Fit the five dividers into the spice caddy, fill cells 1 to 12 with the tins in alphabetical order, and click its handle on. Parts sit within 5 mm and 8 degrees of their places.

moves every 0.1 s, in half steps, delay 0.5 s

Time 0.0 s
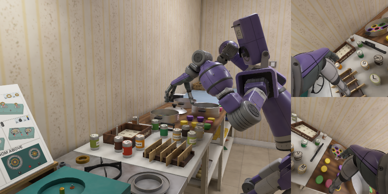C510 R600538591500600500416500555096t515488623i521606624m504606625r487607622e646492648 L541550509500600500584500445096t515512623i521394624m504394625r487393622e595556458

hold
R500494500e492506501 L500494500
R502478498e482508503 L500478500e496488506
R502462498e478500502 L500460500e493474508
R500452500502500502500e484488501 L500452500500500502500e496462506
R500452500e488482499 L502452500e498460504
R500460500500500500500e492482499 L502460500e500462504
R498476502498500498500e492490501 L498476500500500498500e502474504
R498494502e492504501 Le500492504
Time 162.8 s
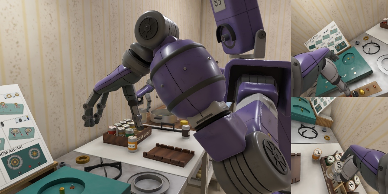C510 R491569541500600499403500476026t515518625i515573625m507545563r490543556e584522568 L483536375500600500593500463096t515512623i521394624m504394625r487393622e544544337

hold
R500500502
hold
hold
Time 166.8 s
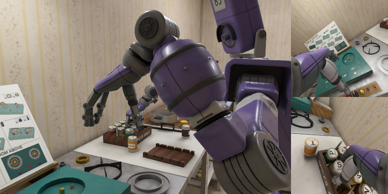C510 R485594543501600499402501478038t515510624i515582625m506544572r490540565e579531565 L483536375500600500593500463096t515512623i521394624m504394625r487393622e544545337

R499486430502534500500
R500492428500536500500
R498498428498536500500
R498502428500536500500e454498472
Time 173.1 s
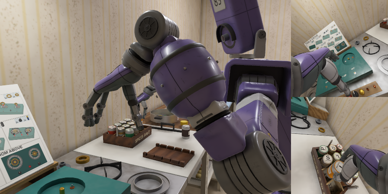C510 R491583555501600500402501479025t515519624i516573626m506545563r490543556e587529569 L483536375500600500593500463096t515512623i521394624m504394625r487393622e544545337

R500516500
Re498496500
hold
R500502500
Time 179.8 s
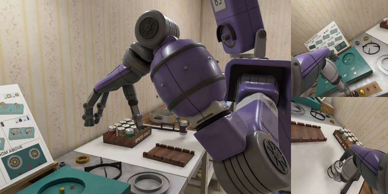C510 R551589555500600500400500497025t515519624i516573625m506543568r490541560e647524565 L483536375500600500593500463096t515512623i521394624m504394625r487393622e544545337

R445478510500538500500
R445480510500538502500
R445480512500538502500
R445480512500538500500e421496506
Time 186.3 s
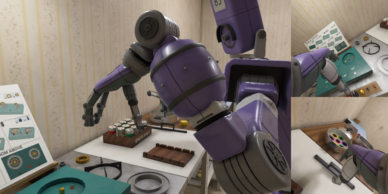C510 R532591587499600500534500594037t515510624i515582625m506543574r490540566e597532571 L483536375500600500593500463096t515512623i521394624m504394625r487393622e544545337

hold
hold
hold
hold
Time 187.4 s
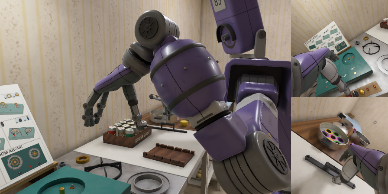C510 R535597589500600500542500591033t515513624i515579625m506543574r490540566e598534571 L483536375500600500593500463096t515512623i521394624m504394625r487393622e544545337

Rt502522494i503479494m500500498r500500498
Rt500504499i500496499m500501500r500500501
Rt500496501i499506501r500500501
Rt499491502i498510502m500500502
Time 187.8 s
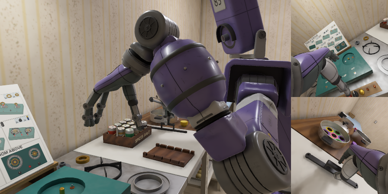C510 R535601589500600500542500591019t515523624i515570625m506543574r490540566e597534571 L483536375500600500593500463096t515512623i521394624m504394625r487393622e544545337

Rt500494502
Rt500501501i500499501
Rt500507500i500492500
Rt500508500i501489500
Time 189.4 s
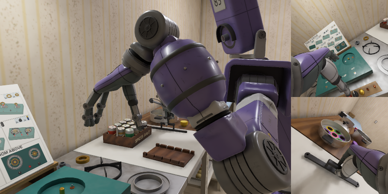C510 R535599589500600500539500592003t515533624i516559625m506544571r490540562e598534571 L483536375500600500593500463096t515512623i521394624m504394625r487393622e544545337

R469448464498464500500
R463454459500464500500m500500497r500501498e488480499
R457462459500464500500e478480496
R451466458500464500500
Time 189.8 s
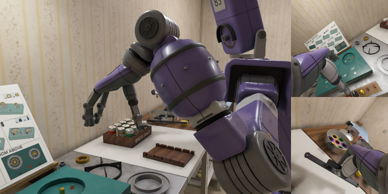C510 R532585585500600500515500599004t515533624i516559625m506544568r490541559e602529572 L483536375500600500593500463096t515512623i521394624m504394625r487393622e544545337

R447472458500464500500m500501498r500501499
R445480460500464500500
R441484461500462502500
R439486463498464502500
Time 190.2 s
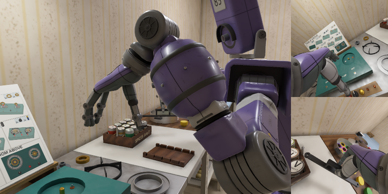C510 R524575576500600500488500599004t515533624i516559625m507544564r490542556e600525572 L483536375500600500593500463096t515512623i521394624m504394625r487393622e544545337

R436490467500464500500
R434494469500464500500
R434496471500464502500e463494487
R434498475500464502500e461494485
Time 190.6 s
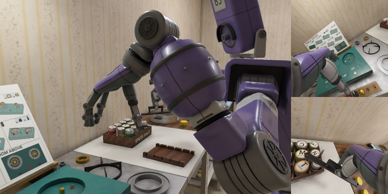C510 R512570567500600500460500592004t515533624i516559625m507545562r490543556e593524571 L483536375500600500593500463096t515512623i521394624m504394625r487393622e544545337

R434500477500464502500e465500485
R433504479500464502500e463502483
R435510481500466500500
R441512485500468500500
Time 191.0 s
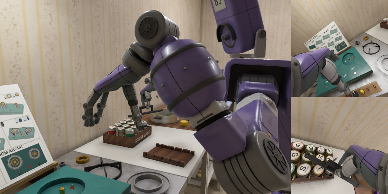C510 R497568560500600500437500578004t515533624i516559625m507545562r490543556e584523568 L483536375500600500593500463096t515512623i521394624m504394625r487393622e544545337

R455520491500474502500
R472524494500484502500
R488518497500492502500
hold
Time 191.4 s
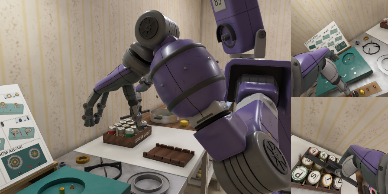C510 R483569556501600500419500558004t515533624i516559625m507545562r490543556e575523564 L483536375500600500593500463096t515512623i521394624m504394625r487393622e544545337

hold
hold
hold
hold
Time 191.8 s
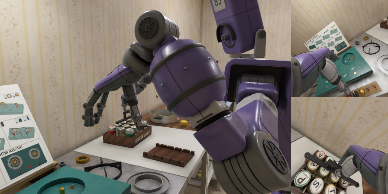C510 R476573554500600500411500546004t515533624i516559625m507545562r490543556e571526561 L483536375500600500593500463096t515512623i521394624m504394625r487393622e544545337

hold
R500504498502500500500
R500506498504500502500
R500506498
R500506500
R500506500
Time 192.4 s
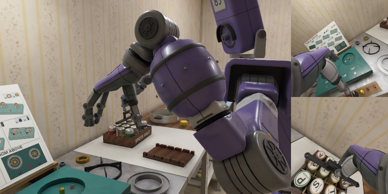C510 R476573554500600500411500546004t515533624i516559625m507545562r490543556e572526562 L483536375500600500593500463096t515512623i521394624m504394625r487393622e544545337

R500508500
R498508498
R500508500
R500504500
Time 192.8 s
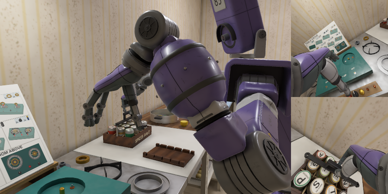C510 R476575554499600502411498546004t515533624i516559625m507545562r490543556e572527562 L483536375500600500593500463096t515512623i521394624m504394625r487393622e544545337

R500502500
hold
hold
R500502500t503521492i504480491m500500502r500500501
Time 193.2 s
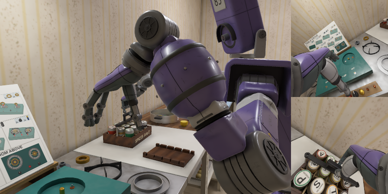C510 R476576554499600502411498546004t515533624i516559625m507545562r490543556e572528562 L483536375500600500593500463096t515512623i521394624m504394625r487393622e544545337

R500504500t505534484i507467482r500499502
R500510500t505540479i507462476m500500501r500500501
R500516498t505540478i506462475
R500524500i508462476m500500499
R500528502r500500499
R500530502
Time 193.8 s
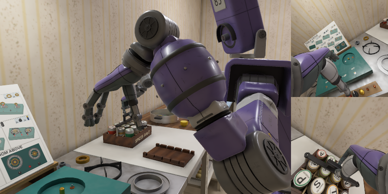C510 R476577554498600502411498546003t516534624i518558625m507545564r490543556e572528562 L483536375500600500593500463096t515512623i521394624m504394625r487393622e544545337

R500532502
hold
R500532502500500496500
hold
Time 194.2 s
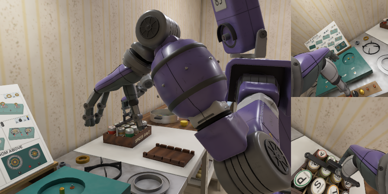C510 R476577554497600502411497546002t515535623i516558625m507545563r490543557e572528562 L484536375500600500593501463096t515512623i521394624m504394625r487393622e544545337

hold
R500520502
R500510502
R500502502
R500496500
R500496500
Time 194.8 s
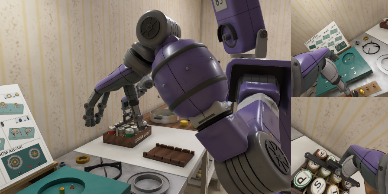C510 R476578554497600502411497546002t514534623i516558625m507545563r490543556e572529561 L484536375500600500593501463096t515512623i521394624m504394625r487393622e544545337

R500494500
hold
hold
hold
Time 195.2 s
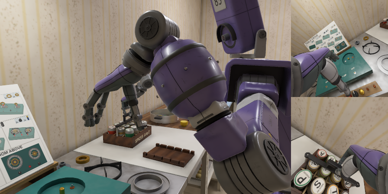C510 R476577554499600502411498546002t515534623i516558625m507545563r490543556e571528561 L483536375500600500593500463096t515512623i521394624m504394625r487393622e544545337

Rt503522492i504479491
Rt499500500i500499500
Rt500499500i500501500
Rt500499500i500501500
Rt500499499i500501499
Rt501498499i500502499
Rt501491500i500509500m500498503r500499504
Rt500487501i499516501m500497505r500498506
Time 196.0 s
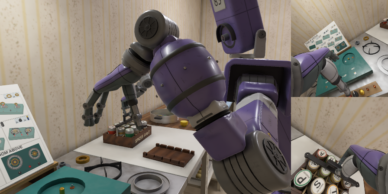C510 R476577554499600502411498546005t514532624i516559625m507545563r490543556e571528561 L483536375500600500593500463096t515512623i521394624m504394625r487393622e544545337

Ri499513501m500499507r500497507
Rm500500506r500499505
Rm500501506r500500504
hold
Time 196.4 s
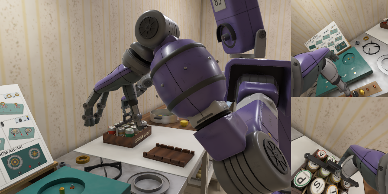C510 R476576554499600502411498546008t515530623i516562624m507545563r490543556e571528561 L483536375500600500593500463096t515512623i521394624m504394625r487393622e544545337

Rr500500502
hold
R502486500e502486502
R506458500
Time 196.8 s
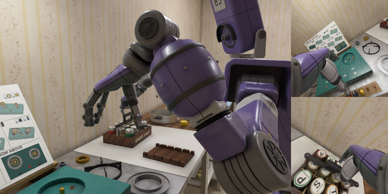C510 R476576554499600502411498546026t514518624i515576626m507543571r490540564e571528561 L483536375500600500593500463096t515512623i521394624m504394625r487393622e544545337

R526442504
R560444507
R584454508
R591460511498500498500
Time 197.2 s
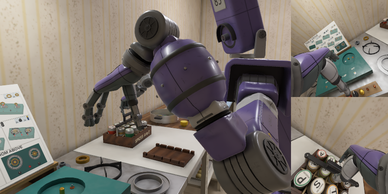C510 R476576554499600502411498546027t514518624i515576626m507543574r490540566e572527562 L483536375500600500593500463096t515512623i521394624m504394625r487393622e544545337

R593464511e584484529
R594466509498500498500e585482523
R596468509
R595470511498500498500
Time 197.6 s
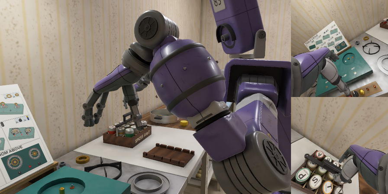C510 R485565555498600502411498546027t514518624i515576626m507543574r490540566e582522567 L483536375500600500593500463096t515512623i521394624m504394625r487393622e544545337

R590474509
R580476508498500498500
R558482506
hold
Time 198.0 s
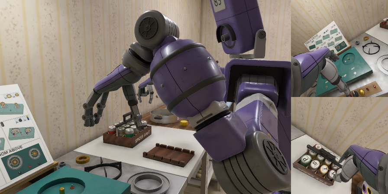C510 R505557557499600501411498546027t514518624i515576626m507543574r490540566e601520572 L483536375500600500593500463096t515512623i521394624m504394625r487393622e544545337

R504500500
hold
R500500500
hold
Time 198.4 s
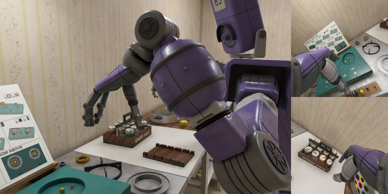C510 R524551559499600501411499546027t514518624i515576626m507543574r490540566e616520573 L483536375500600500593500463096t515512623i521394624m504394625r487393622e544545337

hold
hold
hold
hold
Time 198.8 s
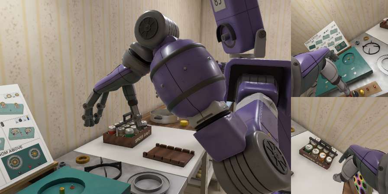C510 R526551559500600500411500546027t514518624i515576626m507543574r490540566e617520573 L483536375500600500593500463096t515512623i521394624m504394625r487393622e544545337

hold
hold
hold
hold
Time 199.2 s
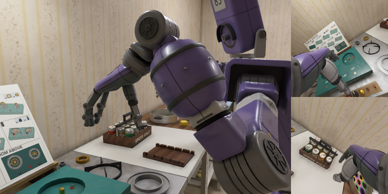C510 R526551559500600500411500546027t514518624i515576626m507543574r490540566e617520573 L483536375500600500593500463096t515512623i521394624m504394625r487393622e544545337

hold
hold
hold
hold
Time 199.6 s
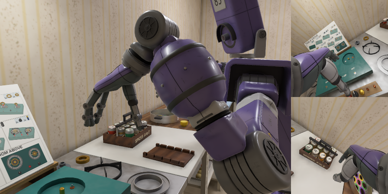C510 R526551559500600500411500546027t514518624i515576626m507543574r490540566e617520573 L483536375500600500593500463096t515512623i521394624m504394625r487393622e544545337

done
